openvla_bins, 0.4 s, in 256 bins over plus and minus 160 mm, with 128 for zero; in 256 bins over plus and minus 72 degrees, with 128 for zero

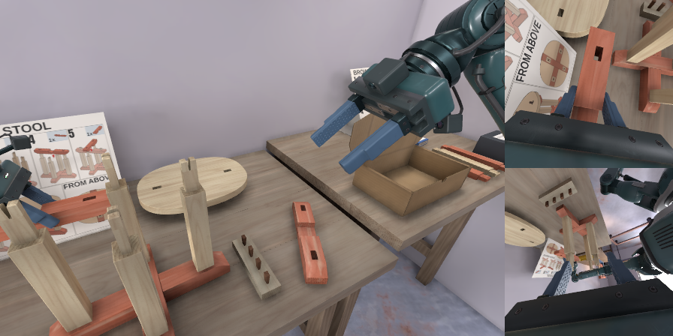R 109 -26 322, -73 66 18, 25 51 -82, 66. L -418 95 509, 45 62 64, 45 46 -77, 44. Base. Camera 468, 0 -86 -51

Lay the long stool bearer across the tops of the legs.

128 128 128 128 128 128 152 128 122 124 128 128 128 79 128 128 128
